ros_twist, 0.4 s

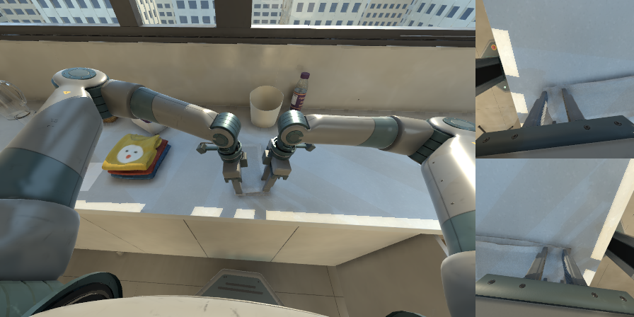R 476 -63 19, -1 14 -99, -100 -10 0, 38. L 456 36 19, 1 -14 -99, 100 10 0, 38. Base. Head 6 48. Camera 133 8 525, 67 7 -74, 10 -99 0

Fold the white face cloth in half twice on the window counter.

right_twist: {linear: {x: 0.011, y: 0.002, z: 0.000}, angular: {x: 0.00, y: -0.01, z: 0.00}}
right_gripper: {position: 0.032}
left_twist: {linear: {x: 0.011, y: 0.003, z: 0.000}, angular: {x: -0.01, y: 0.00, z: 0.00}}
left_gripper: {position: 0.032}
cmd_vel: {linear: {x: 0.000, y: 0.000}, angular: {z: 0.000}}
head: {pan: 0.00, tilt: 0.00}
